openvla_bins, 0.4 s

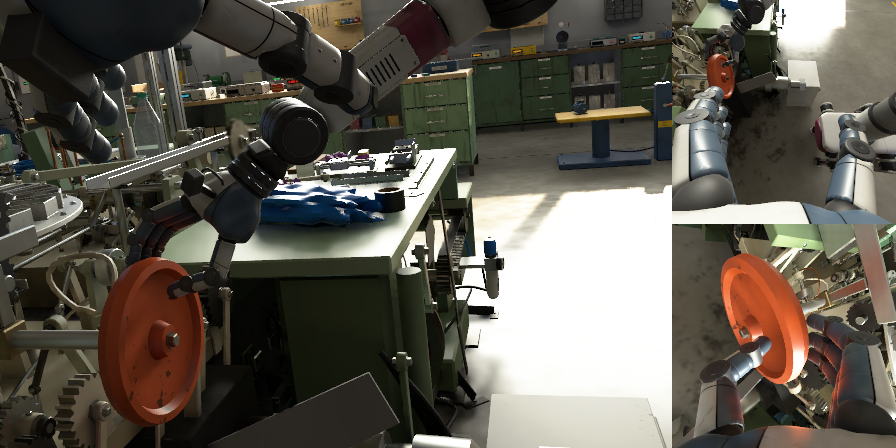R -207 61 820, -67 74 3, -69 -64 34, 40, tips 0 -24 143, 23 34 147, 0 34 147, -23 34 147. L -64 -66 358, 29 30 91, 95 0 -30, 126, tips 0 76 145, 23 -74 147, 0 -74 147, -23 -74 147. Camera 1132, -12 -96 -24

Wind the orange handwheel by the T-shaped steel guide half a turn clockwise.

132 133 143 75 131 144 51 128 127 129 128 127 128 128 128 127 128 127 127 128 128 128 128 128 128 255 128 128 128 128 128 128 128 128 128 128 128 128
